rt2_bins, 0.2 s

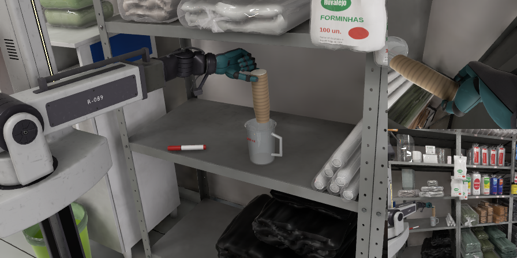R 333 651 921, 97 7 -24, -7 100 1, 23, tips 15 15 122, 15 74 123, 7 32 70, -8 29 64, -17 31 56. Camera 978 -491 1400, -56 70 -44, 81 58 -11

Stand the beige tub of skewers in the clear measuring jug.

0 128 128 128 128 128 128 233 128 128 128 128 128 128 128 128 128 128 128 128 128 128 128
